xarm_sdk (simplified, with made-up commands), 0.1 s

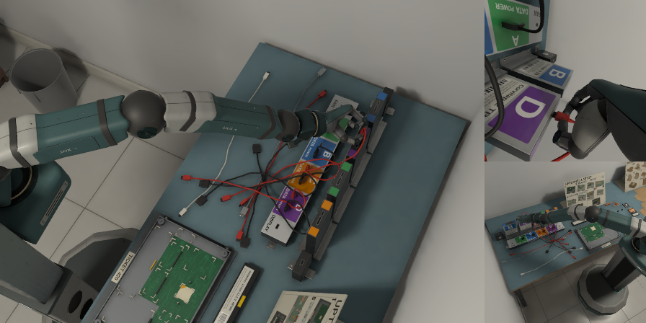R 546 -699 169, -5 -89 -46, 100 -8 4, 2, tips 18 34 106, 19 58 108, 6 45 62. Base. Camera -181 -760 1431, 39 23 -89, 39 -92 -7
arm.set_servo_cartesian([546.5, -699.2, 168.8, 175.1, 62.4, 81.3])
arm.set_gripper_position(19)
arm.move_thumb(17.6, 34.1, 106.1)
arm.move_index(18.9, 57.7, 107.8)
arm.move_middle(6.1, 44.8, 62.5)
base.move(0.0, 0.0, 0.0)

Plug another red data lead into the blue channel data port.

arm.set_servo_cartesian([545.7, -699.2, 166.2, 174.7, 62.3, 81.0])
arm.set_gripper_position(0)
arm.move_thumb(20.0, 47.1, 99.6)
arm.move_index(21.0, 45.2, 100.3)
arm.move_middle(6.1, 44.6, 63.1)
base.move(-0.1, 0.0, 0.0)
